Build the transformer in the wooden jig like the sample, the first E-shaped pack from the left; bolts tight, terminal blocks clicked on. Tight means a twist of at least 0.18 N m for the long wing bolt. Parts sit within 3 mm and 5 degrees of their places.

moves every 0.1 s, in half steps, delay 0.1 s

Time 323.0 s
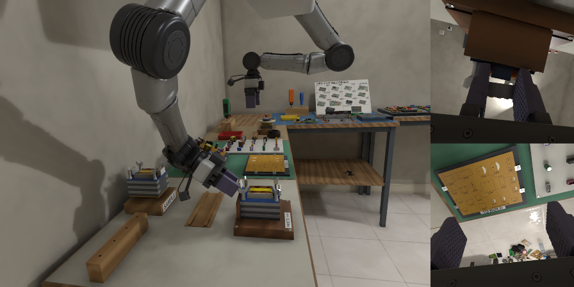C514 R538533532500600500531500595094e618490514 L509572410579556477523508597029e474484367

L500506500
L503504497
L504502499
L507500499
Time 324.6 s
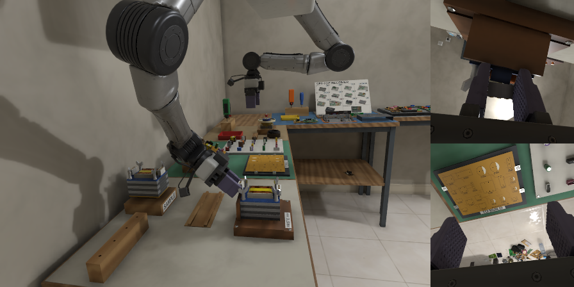C514 R538533533500600500531500595094e618490514 L510572410572566479522507597029e474482364

L497510497511500509500
hold
L497510497
hold
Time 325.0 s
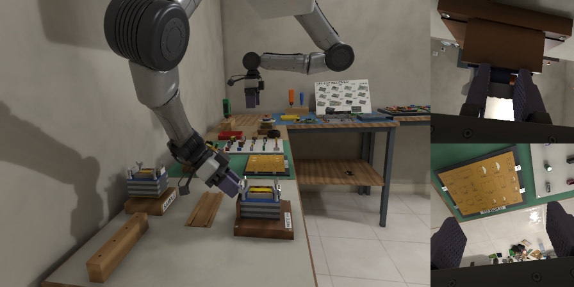C514 R538533532500600500531500595094e618490514 L510572410570570485521500598029e475481361

hold
L497506497
L499502496
L500500497497502500500
L500498497493502493500
L499498501488502484500
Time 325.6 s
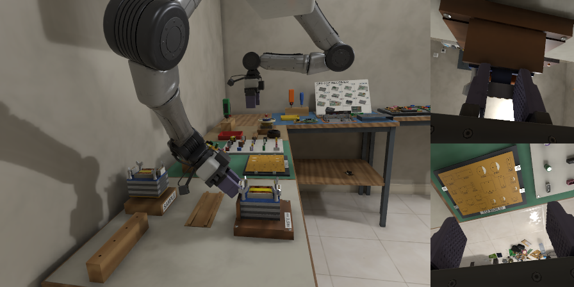C514 R538533532500600500531500595094e618490514 L510572410570570484522501598029e475481361

L497500503485500478500
L498500504484500477500
L500500503485502478500
L500502500489502485500
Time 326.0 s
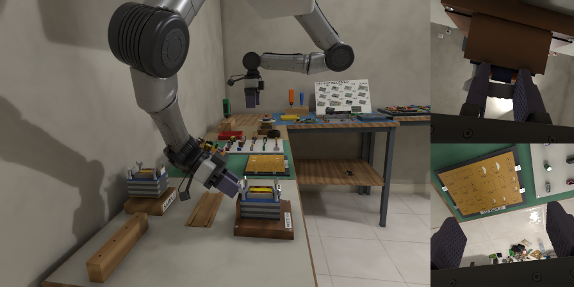C514 R538533532500600500531500595094e618490514 L510572410578558478523507597029e474484367

L500506500
hold
L504502499
L504502499
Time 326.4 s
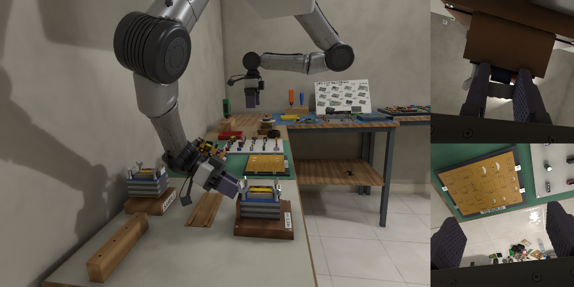C514 R538533532500600500531500595094e618490514 L510573410582551474524510597029e474486370

L507502499
L506502497500500506500
L504502499502500511500
L503502497504500516500
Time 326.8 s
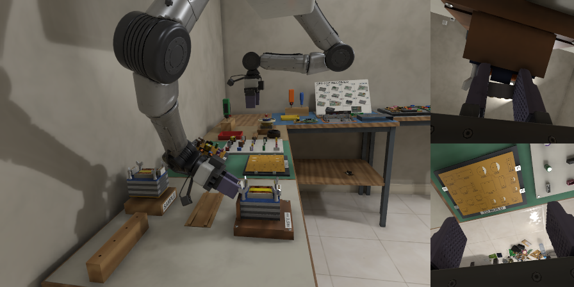C514 R538533532500600500531500595094e618490514 L510573410581553474524510597029e474486370

L503504497504500519500
L503504497504500516500
L502504496502500511500
L500504494500500508500
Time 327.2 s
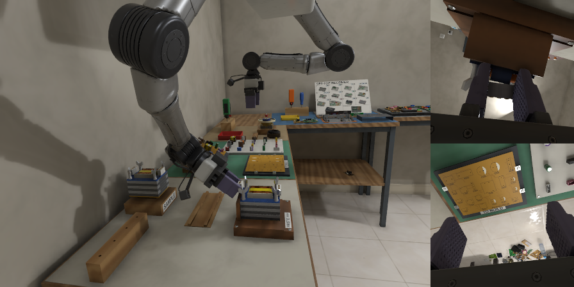C514 R538533532500600500531500595094e618490514 L510572410575562476522510597029e474483366

L499504493503500509500
L500506494510502510500
L499508496518502511500
L499510496517500509500
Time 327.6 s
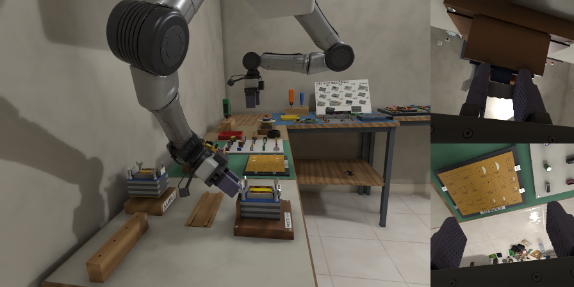C514 R538533533500600500531500595094e618490514 L510572410572566479522508597029e474482364

L500510497511500506500
hold
hold
L497506497501500504500
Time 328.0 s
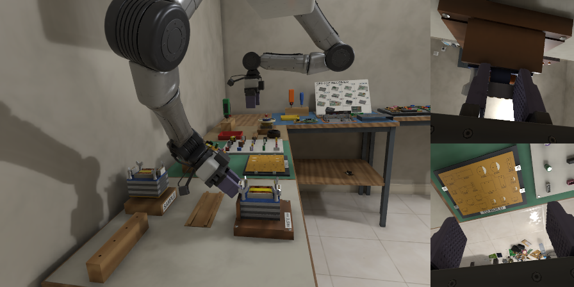C514 R538533532500600500531500595094e618490514 L510572410570569484522500598029e475481361

L497502497
L497500497497500500500
L499498499493502493500
L499498501488502484500
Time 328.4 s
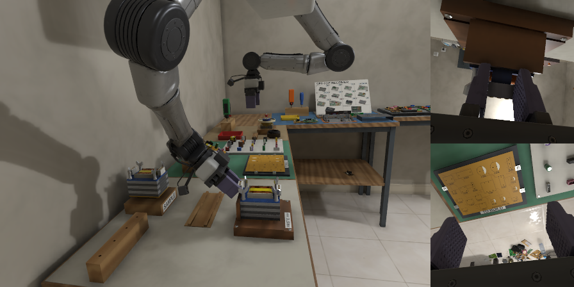C514 R538533532500600500531500595094e618490514 L509572410570570484521501598029e475481361

L500500503485502478500e490514536
L499500501484502477500
L499500501485502478500
L500502500489500485500
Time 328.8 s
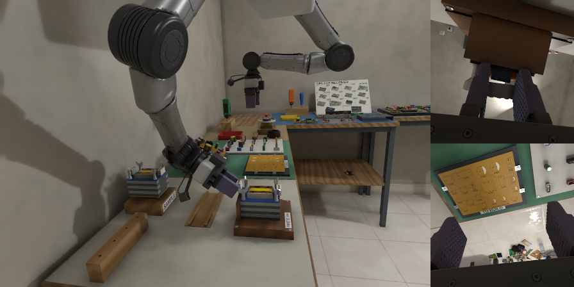C514 R538533532500600500531500595094e618490514 L509572410579556476524508597029e473483367

L501506501495500494500
L503504500
L504502499
L504500496
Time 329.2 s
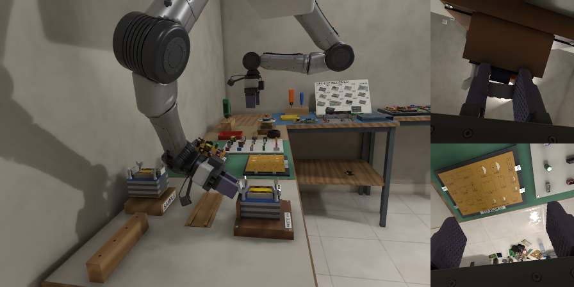C514 R538533532500600500531500595094e618490514 L509573410582551474524510597029e474486371

L504502496
L503502497501500507500
L501502499502500511500
L501502499504500516500
